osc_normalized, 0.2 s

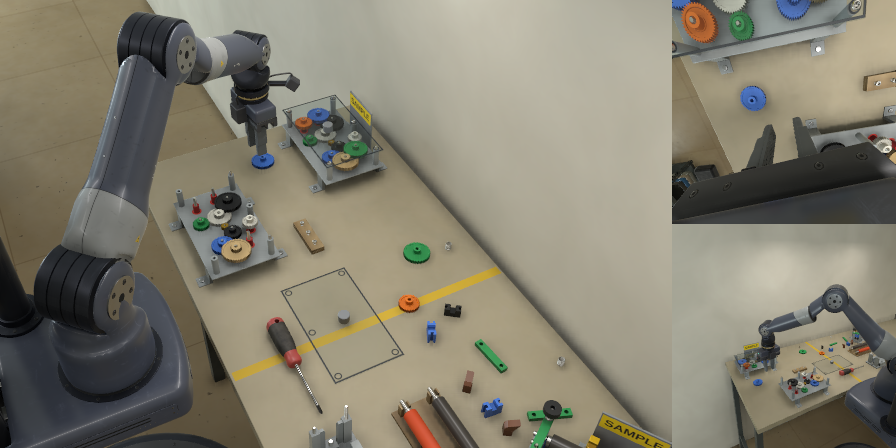R 470 406 921, -1 -1 -100, 13 -99 1, 28. Base. Camera 78 -800 1907, 31 65 -70, 90 -43 -1

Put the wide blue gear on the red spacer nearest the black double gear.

[0.105, 0.209, -0.124, 0.001, 0.001, -0.087, 0.50, 0.000, 0.000, 0.000]
